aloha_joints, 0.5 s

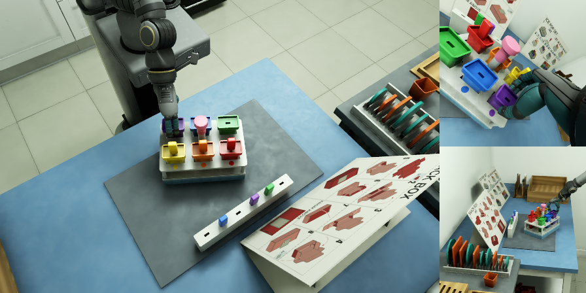R joints 55 -1 44 133 -40 16 53, 435 -97 136, 0 0 -100, 87 -49 0, 38, tips 13 13 104, 18 64 105, 4 64 105. Torso joints 545. Base. Camera 858 -258 785, -40 29 -87, 56 83 2
[0.968, -0.016, 0.763, 2.323, -0.700, 0.272, 0.931, 0.48, 0.013, 0.013, 0.104, 0.018, 0.064, 0.105, 0.004, 0.064, 0.105, 0.545, 0.000, 0.000, 0.000]

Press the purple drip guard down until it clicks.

[0.949, -0.060, 0.733, 2.309, -0.515, 0.294, 0.754, 0.52, 0.013, 0.013, 0.104, 0.018, 0.065, 0.105, 0.003, 0.066, 0.105, 0.545, 0.000, 0.000, 0.000]
